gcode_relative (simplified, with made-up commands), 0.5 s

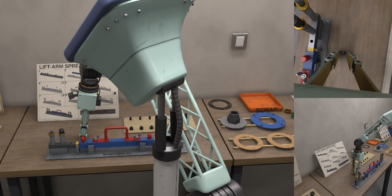R 861 58 19, 8 16 -98, 88 -47 0, 36. Base. Camera -490 549 869, 77 -48 -42, -53 -85 0

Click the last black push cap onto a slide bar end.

G91 G1 X0.0 Y0.0 Z0.0 A-0.1 B0.0 C0.0 S26.3
